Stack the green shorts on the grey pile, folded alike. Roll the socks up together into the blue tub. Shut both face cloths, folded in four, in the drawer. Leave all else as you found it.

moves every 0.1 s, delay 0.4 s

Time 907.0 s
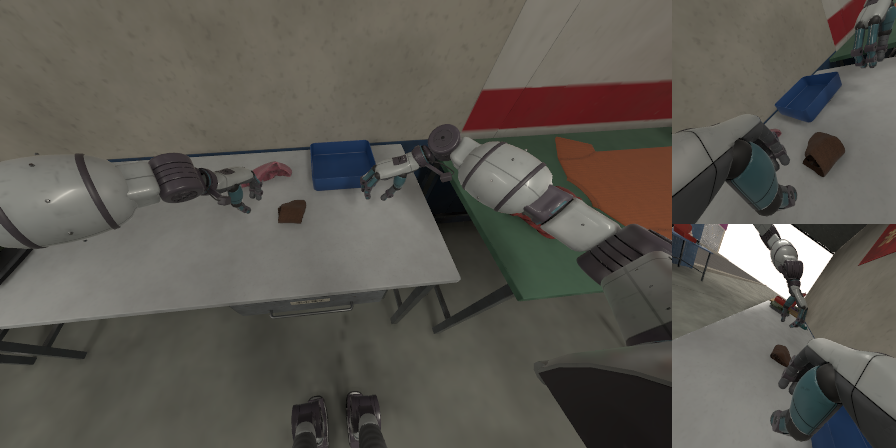C555 R534645379474597500403474501037t522529653i530586655m506587654e635597290 L432640366503600508466509406034t522469653i530415654m506414654e338554263 E494554

R486500500499508499500t500489500i500511500m500511500 L496498500500501500500
R485500501500509499500t500489500i500511500m500511500 L495498499
R484500501500510499500t500489500i500511500m500511500 L494498499
R483499500499511499500t500489500i500511500m500511500 L493498499
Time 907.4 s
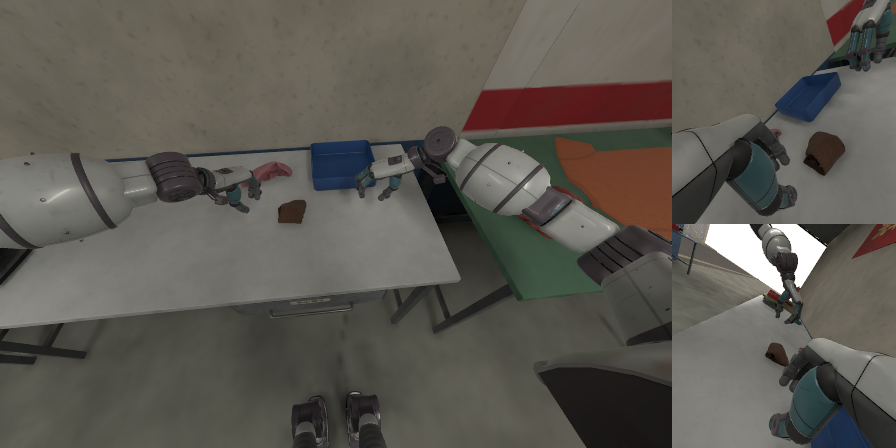C555 R530645379476597502404476510051t522523653i530594655m506594654e635598290 L431639366503600508465509407034t522469653i530415654m506414654e338553263 E494554

R481500500499512499500t500489500i500511500m500511500 L491497499500501500500
R479500500500512499500t500488500i500510500m500511500 L490497498
R477499501500513498500t500488500i500510500m500511500 L488497498500501500500e496493491
R476499500499514498500i500507500 L487497498e496492491
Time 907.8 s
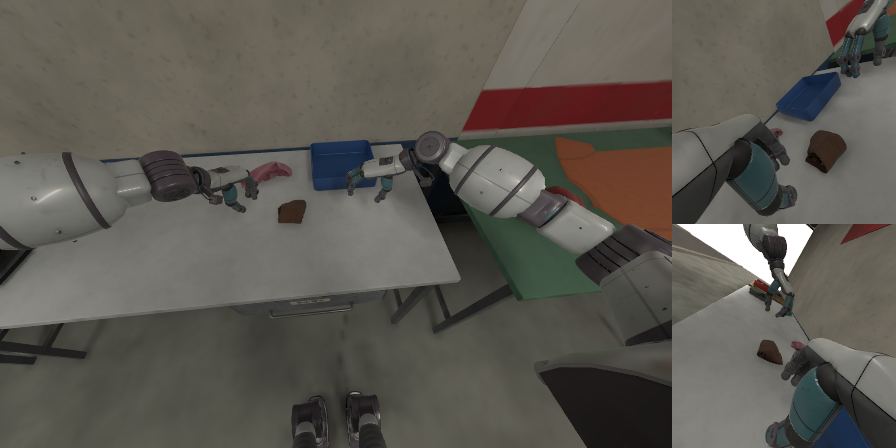C555 R523645380478597503405478523078t521509653i530608655m506608654e634598291 L428638366503600508464509407034t522469653i530415654m506414654e337552261 E494554

R475499500499515498500 L485496498500501500500
R474502500499516498500e487509508 L483498497500502500500
R471500500499517498500e482513510 L480496497
R470499500499518498500e477517509 L479496497500501500500
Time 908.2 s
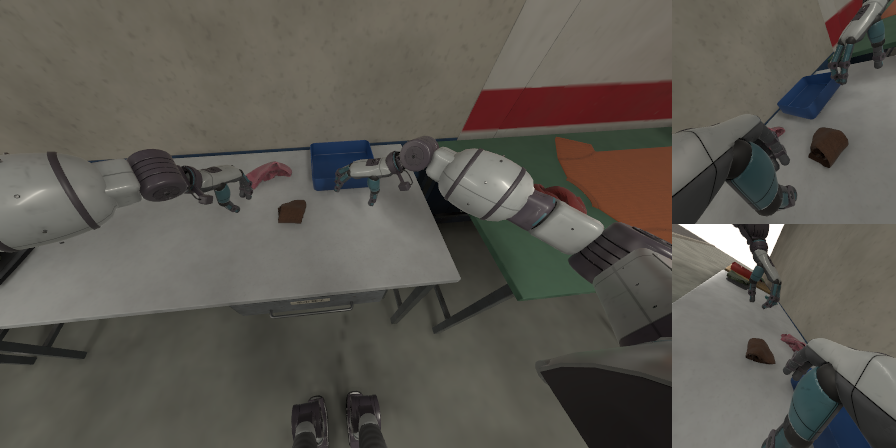C555 R514645380481598506411481541108t521494653i530622655m506622654e632599293 L424637365503600508463509408034t522469653i530415654m506414654e335551258 E494554

R469500499499518498500 L477496496499501500500
R469499500499519498500 L476496496500502499500
R469500500499519497500 L475497496
R468499500499519497500 L474496496500501500500
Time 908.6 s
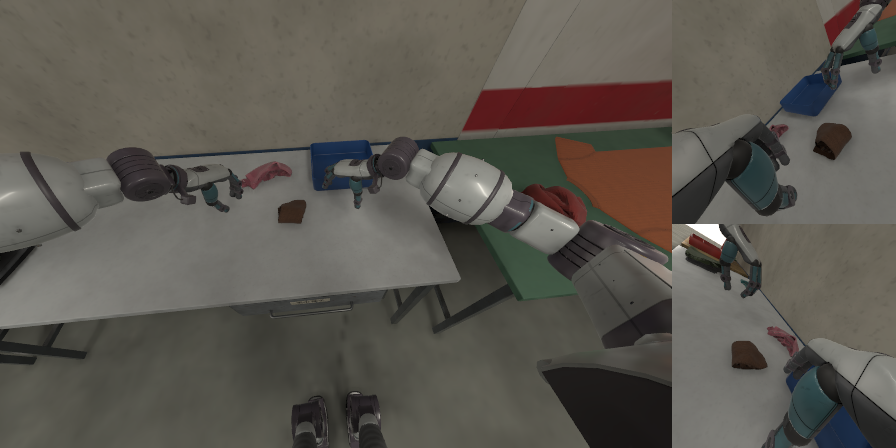C555 R503645380486599507423484562112t521492653i530624655m506624654e626602296 L416635364503600508461509408034t522469653i530415654m506414654e333548252 E494554

R468500499499519497500 L473495496
R468501499499519497500 L473496496500502500500
R468502499499517497500 L473497495500502500500
R468502499498516497500e455510513 L471496495500502500500
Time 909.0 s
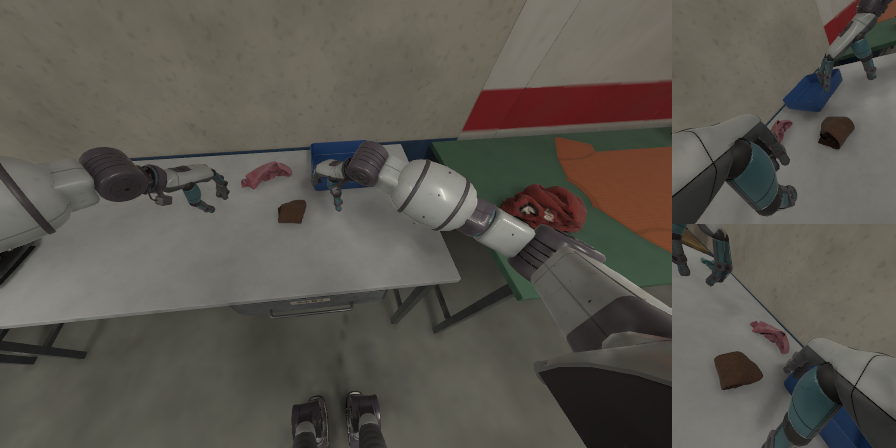C555 R492645381490599508440487579112t521492653i530624655m506624654e612611301 L407634363504600508459509409034t522469653i530415654m506414654e331547245 E494554

R468506499498514498500 L467496495500502500500
R467509499498512498500 L464496495500502500500
R469514498498510498500 L464497494499502500500
R473514499499510499500 L466497494
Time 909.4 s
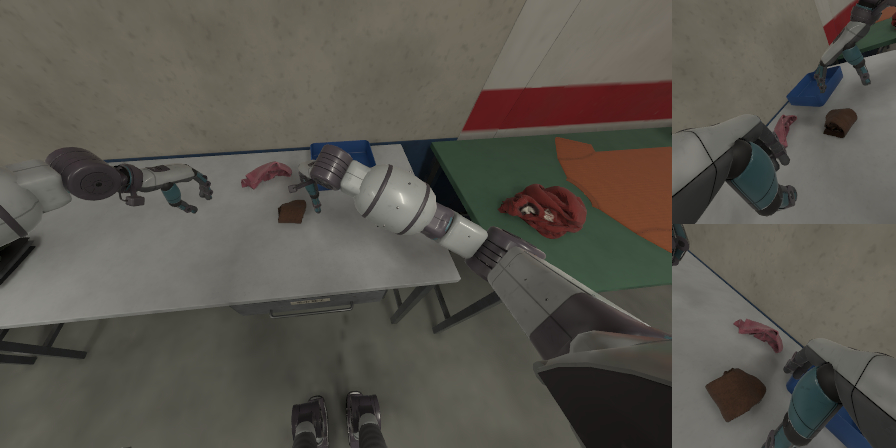C555 R477645381495600508467491594112t521492653i530624655m506624654e593620305 L394632361504600508457509410034t522469653i530415654m506414654e329546237 E494554

R480516499499510499500 L472497495500501500500
R485516499498508499500 L477498496500502500500
R492515499499506499500e486504499 L482499497
R496516499e494503498 L487500498500501501500
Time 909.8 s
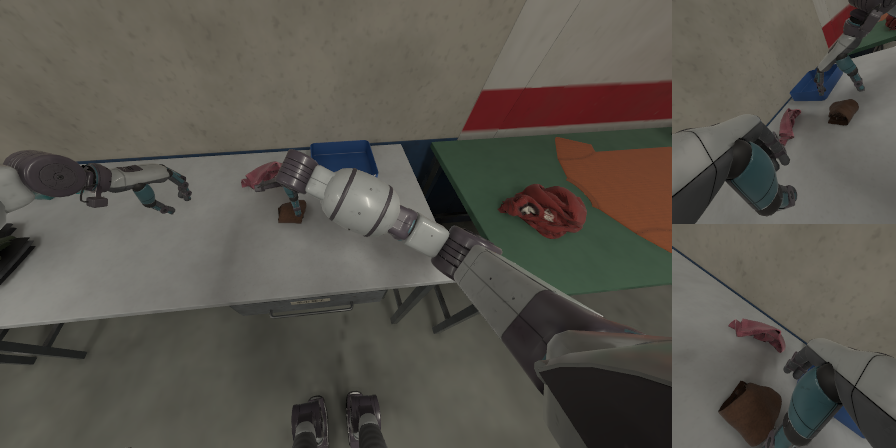C555 R465648381498600506482494598112t521492653i530624655m506624654e575623309 L381631359505600508454509412034t522469653i530415654m506414654e328546230 E494554

R499517500500501500500e499504496 L491500499500501501500
R500517500e500505495 L492499499500502500500
R500518500e500505495 L494500499
R500519500500500500500e500505495 L495501499500501500500
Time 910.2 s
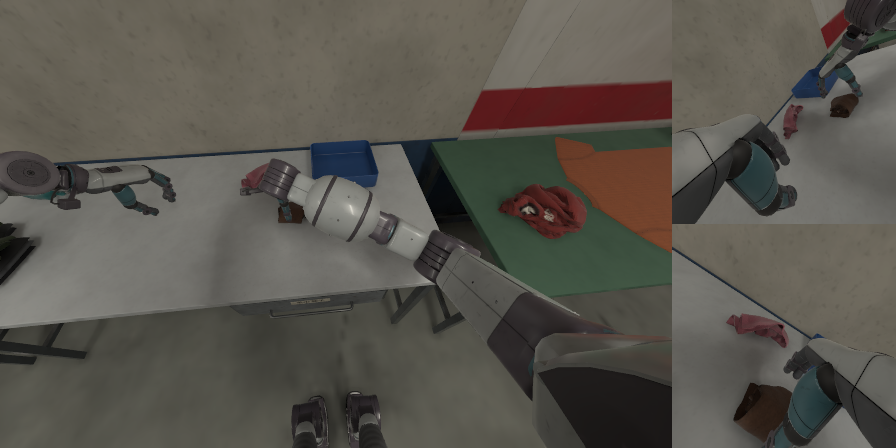C555 R458655380500600504495496600112t521492653i530624655m506624654e564626308 L369630357505600508452509413034t522469653i530415654m506414654e327546225 E494554

R500518500e500505495 L495500499
R500517499499500500500e500505496 L496500499500501500500
R500511500
hold
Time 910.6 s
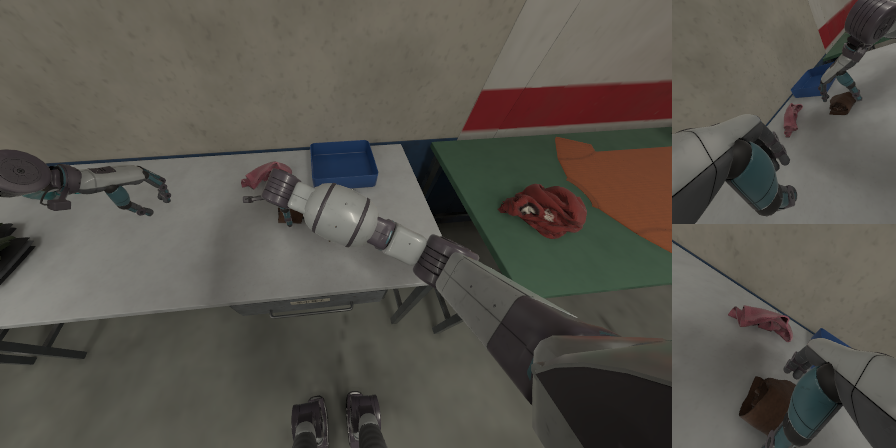C555 R458663380500600503495497600112t521492653i530624655m506624654e564628306 L366630356505600508450509414034t522469653i530415654m506414654e327546224 E494554

hold
hold
L500501500
Rt500503500i500499500m500497500
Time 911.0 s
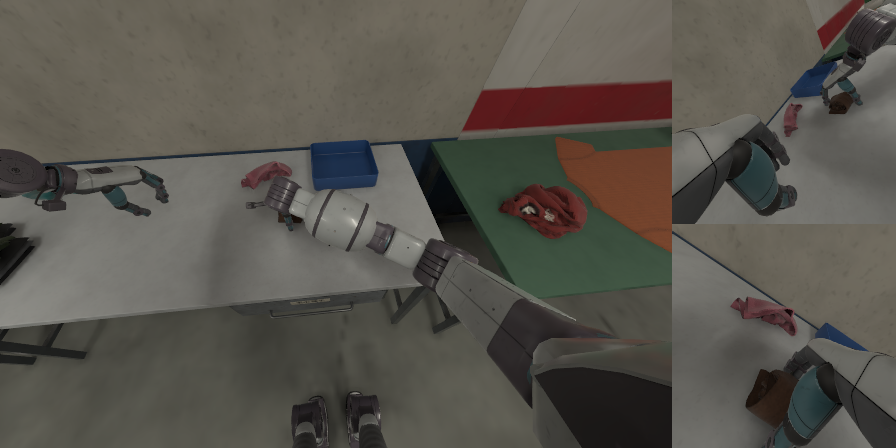C555 R458669380500600502495498600112t521492653i530624655m506624654e564630305 L365629356505600508449509414034t522469653i530415654m506414654e327546224 E494554

Rt500506500i500495500m500494500
R500500499t500509500i500492499m500491500
Rt500510500i500491499m500490500
Rt500511500i500491500m500489500
Rt500511500i500490500m500489500
Rt500511500i500489500m500489500
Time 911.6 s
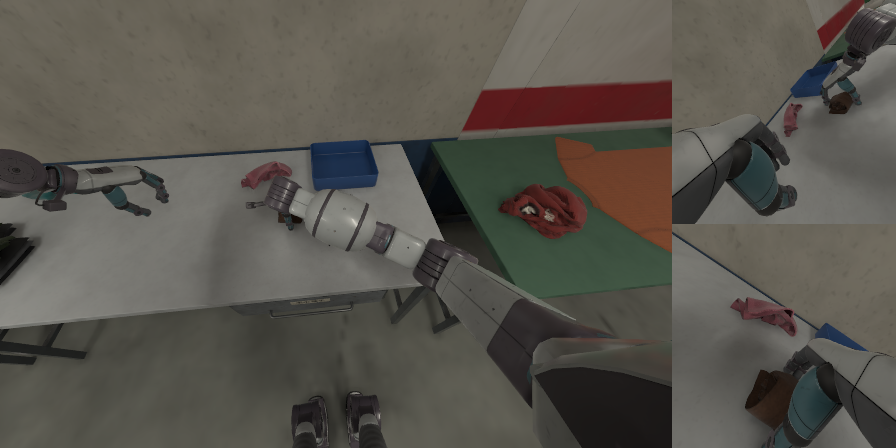C555 R458668380500600502495498600106t522495653i530622655m506621654e564630305 L365630356505600508449509414034t522469653i530415654m506414654e327546224 E494554

Rt500510500i500489500m500489500
Rt500510500i500489500m500489500
Rt500509500i500489500m500489500
Rt500509500i500489500m500489500
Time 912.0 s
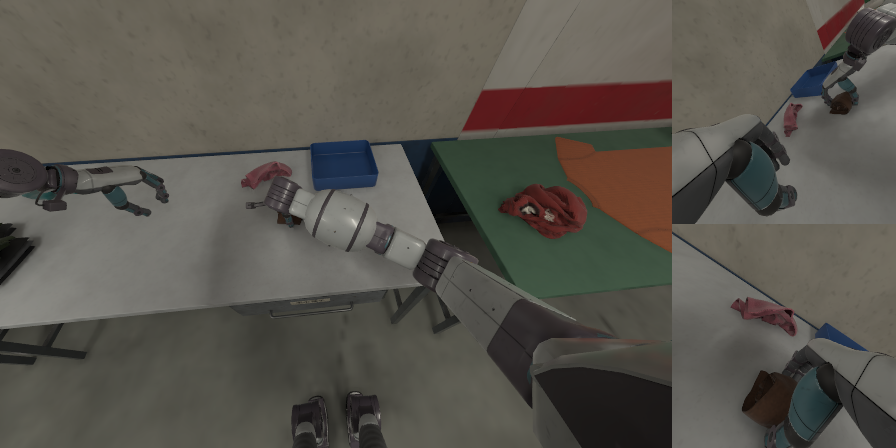C555 R458668380500600502495498600084t522506653i530611655m506610654e564630305 L365630356505600508449509414034t522469653i530415654m506414654e327546224 E494554

Rt500509500i500495500m500495500
Rt500508500i500495500m500495500
Rt500503500
Ri500498500m500499500
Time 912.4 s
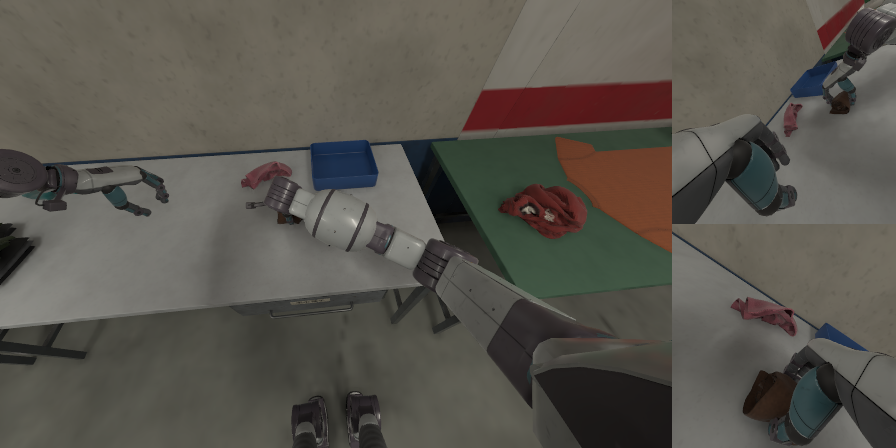C555 R458668380500600502495498600055t522520653i530595655m506594654e564630305 L365630356505600508449509414034t522469653i530415654m506414654e327546224 E494554

Rt501514497i500490498m500494498
Rt502525493i500484496m500491497
Rt501521495i500487497
R500501500t500508498i500495499m500496499
